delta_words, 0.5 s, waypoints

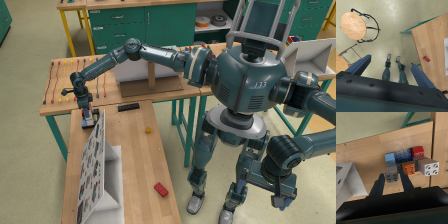R -415 935 971, 1 100 -1, -23 1 97, 41. L 270 673 358, 0 100 0, -90 0 43, 110. Base. Camera 1044, 1 69 72, 100 -1 0

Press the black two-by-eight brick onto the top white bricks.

R right 38 up 26 away 29 tipaway 0 L right 0 tipaway 0 B500500500
